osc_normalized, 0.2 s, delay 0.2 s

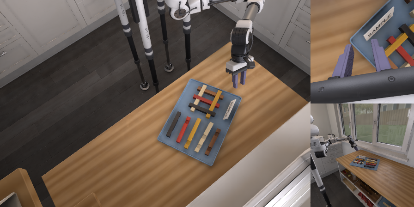R 726 -57 137, 38 -21 -90, -14 -98 17, 32. Base. Camera 1024 -606 1092, -43 19 -88, 60 79 -13

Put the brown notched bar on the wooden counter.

[0.092, -0.192, -0.053, -0.044, -0.073, -0.209, 0.42, 0.000, 0.000, 0.000]
